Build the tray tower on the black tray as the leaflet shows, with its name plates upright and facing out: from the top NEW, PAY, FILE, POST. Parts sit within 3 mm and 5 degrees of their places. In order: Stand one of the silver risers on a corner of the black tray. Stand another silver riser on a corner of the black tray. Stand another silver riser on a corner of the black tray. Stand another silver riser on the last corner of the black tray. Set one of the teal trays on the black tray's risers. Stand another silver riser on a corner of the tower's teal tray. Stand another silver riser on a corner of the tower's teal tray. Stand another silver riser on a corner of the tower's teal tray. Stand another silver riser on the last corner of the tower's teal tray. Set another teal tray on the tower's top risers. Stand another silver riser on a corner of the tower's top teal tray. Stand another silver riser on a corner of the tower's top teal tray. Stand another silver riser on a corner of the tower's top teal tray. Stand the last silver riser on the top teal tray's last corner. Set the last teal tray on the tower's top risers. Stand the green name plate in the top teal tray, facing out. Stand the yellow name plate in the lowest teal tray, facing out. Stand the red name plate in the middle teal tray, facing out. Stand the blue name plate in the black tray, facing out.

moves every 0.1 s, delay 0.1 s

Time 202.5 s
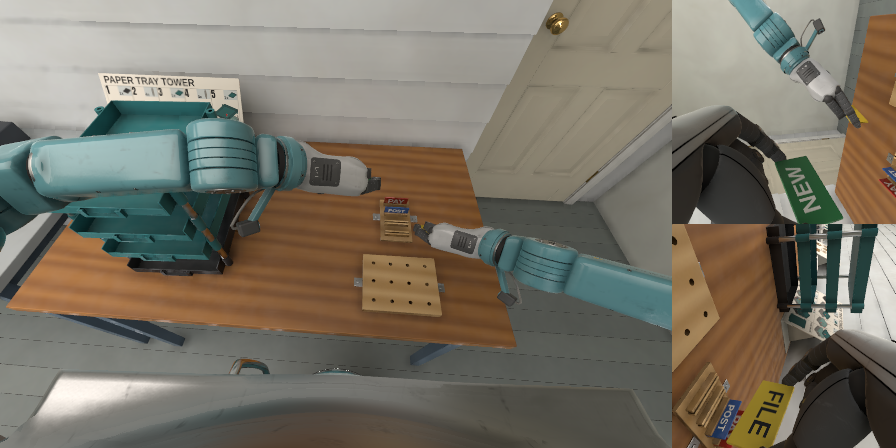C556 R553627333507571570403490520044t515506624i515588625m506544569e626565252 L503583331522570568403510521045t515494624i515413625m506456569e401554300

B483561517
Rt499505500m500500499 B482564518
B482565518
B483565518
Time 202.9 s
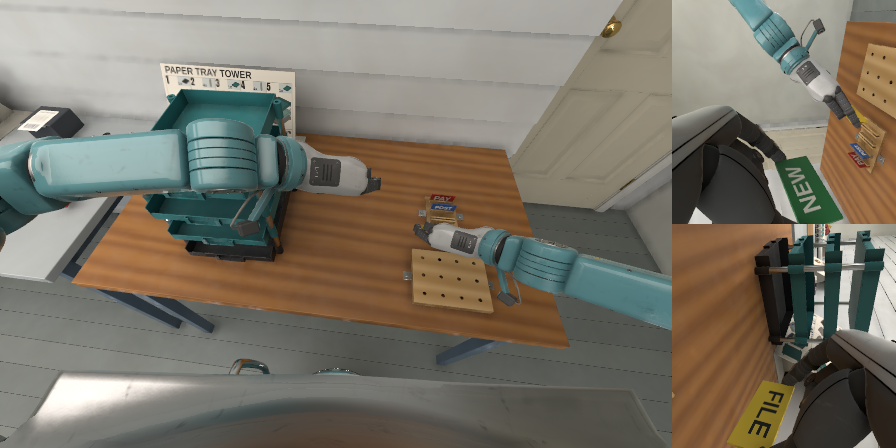C556 R553627333507571570403490520044t515507624i515588625m506544569e623565253 L503582331522570568403510521045t515494624i515413625m506456569e398554299

B483563517
B483561517
B484558516
B486553515
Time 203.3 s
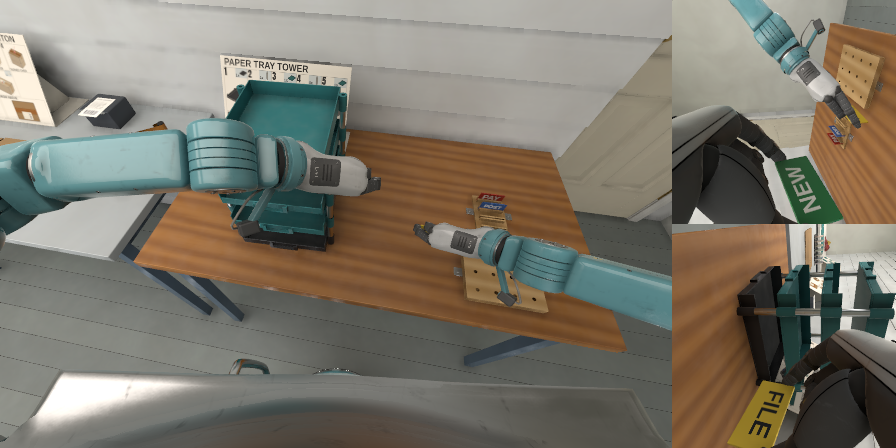C556 R553627333507571570403490521044t514507624i515588625m506544568e627565252 L503582331522570568403510521045t515494624i515413625m506456569e401554301

B487547513
B489541511
B491534509
B494525507
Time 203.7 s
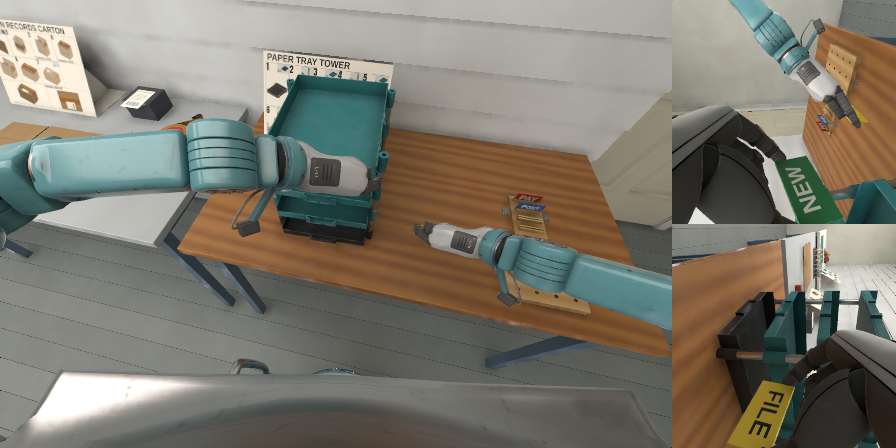C556 R553627333508571570403490521044t514507624i515588625m506544568e625565252 L503582331522570568403511521045t515494624i515413625m506456569e400554300

L501500501 B496517505
B498508503
hold
hold
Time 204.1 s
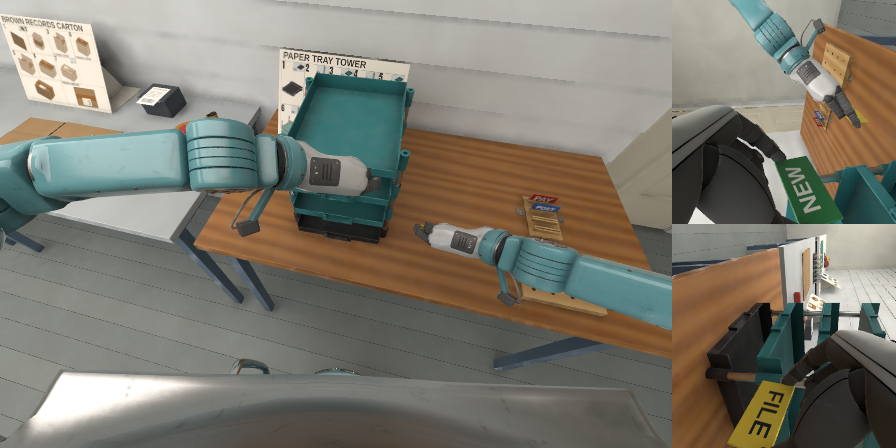C556 R554627333508571570403490521044t514507624i515588625m506544568e623565252 L503582331522570568403511521045t515494624i515413625m506456569e398554299

hold
hold
Rt501505500
hold
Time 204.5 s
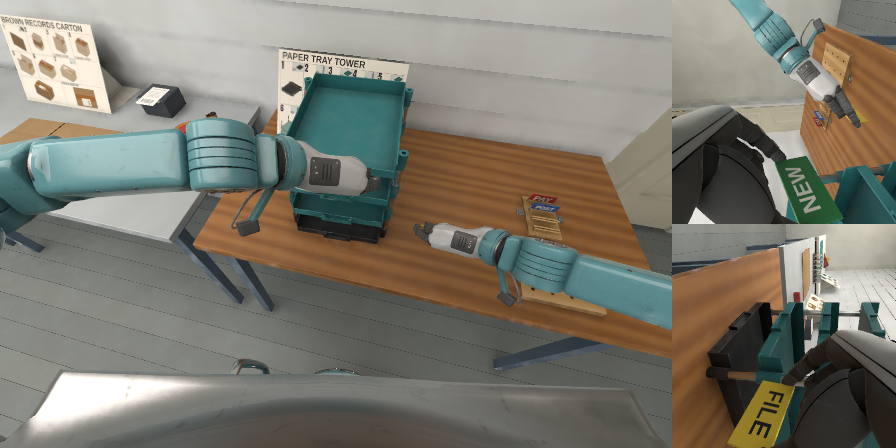C556 R553627333507571570403490520044t514507624i515588625m506544568e623565252 L503582331522570568403510521045t515494624i515413625m506456569e398554299

hold
L495500509
L490500518
L487500528
L487501534
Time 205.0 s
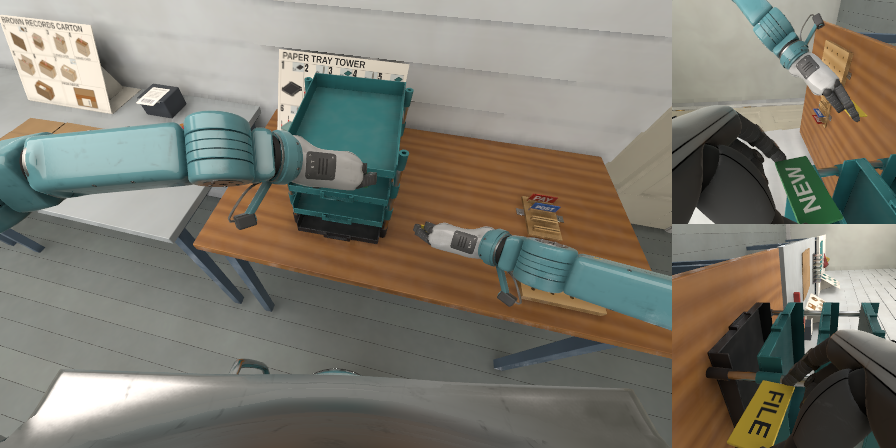C556 R553627333507571570403490520044t515507624i515588625m506544568e623565252 L501582335522570568403510521045t515494624i515413625m506456569e396552299

L493503534
L500505528
L503508516
L502510506
